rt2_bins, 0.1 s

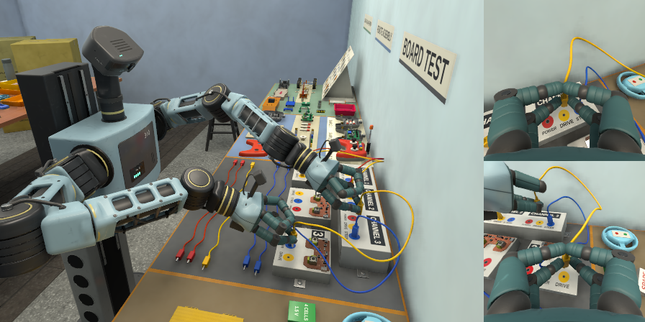R 582 -226 111, 90 15 -40, 17 -99 1, 0, tips 19 -4 109, 19 8 109, -19 15 132, -19 -8 127. L 720 -132 138, 86 -31 -42, -36 -93 -5, 0, tips 19 4 109, 19 -8 109, -19 -11 128, -19 12 130. Base. Camera 612 -814 539, -21 88 -43, 97 22 -1

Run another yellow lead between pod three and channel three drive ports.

0 128 128 128 128 128 128 255 128 128 128 128 128 128 128 128 128 128 128 128 128 129 128 128 128 128 255 128 128 128 128 128 128 128 128 128 128 128 128 128 128 128
